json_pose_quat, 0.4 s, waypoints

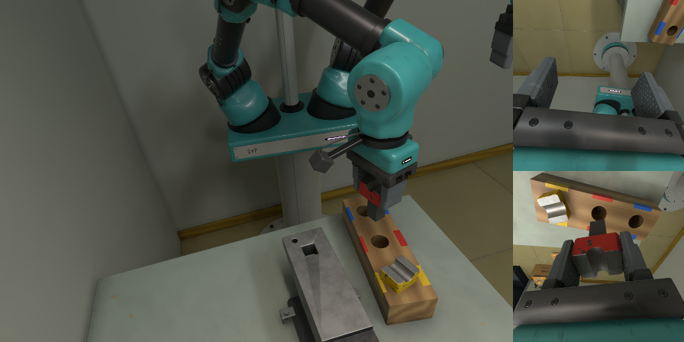R 679 53 1024, 0 0 -100, -91 -42 0, 50. L 594 318 1180, 0 0 -100, 0 -100 0, 94. Camera 1102 -119 1420, -80 -4 -60, 6 99 -14
{"right": {"position": [0.679, 0.053, 1.024], "rotation": [0.002, 0.843, -0.537, 0.000], "gripper": 0.050}, "left": {"position": [0.594, 0.318, 1.180], "rotation": [0.000, 1.000, 0.000, 0.000], "gripper": 0.094}}

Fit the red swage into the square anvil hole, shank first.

{"right": {"position": [0.707, -0.031, 1.042], "rotation": [0.001, 0.778, -0.629, -0.001], "gripper": 0.040}}
